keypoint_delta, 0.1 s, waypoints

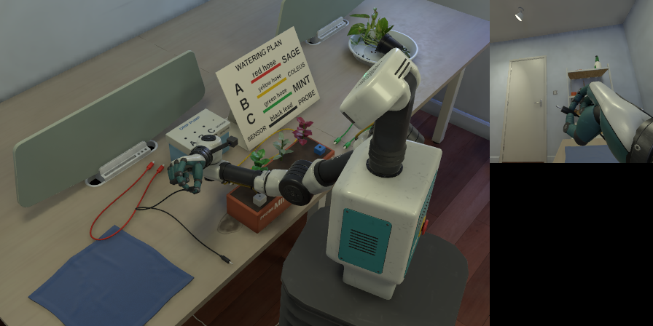R -155 1037 1021, 2 27 -96, -60 -77 -23, 1, tips 18 34 107, 19 55 109, 7 45 63, -10 43 56, -22 42 51. Base. Camera 1296, 0 68 74, 100 0 0

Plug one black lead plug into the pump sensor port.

R512466568468395488476399504t501512493i502485490m500500501r500500500l501500500 B500500500
